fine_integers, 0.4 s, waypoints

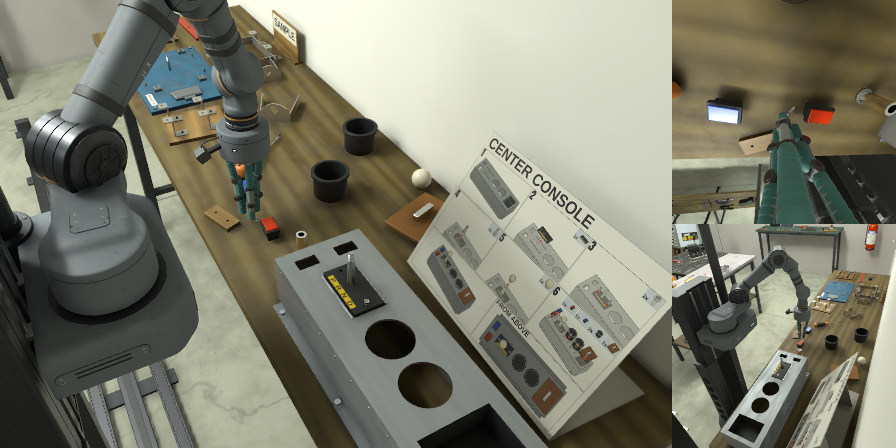R 360 309 36, -5 -5 -100, 76 -65 0, 18. Base. Camera 76 -640 831, 35 67 -65, 89 -46 -1
35983,30926,3647,28325,12957,-987,1786,0,0,0

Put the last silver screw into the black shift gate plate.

36496,30768,2259,28384,12837,-979,1784,0,-5,-1
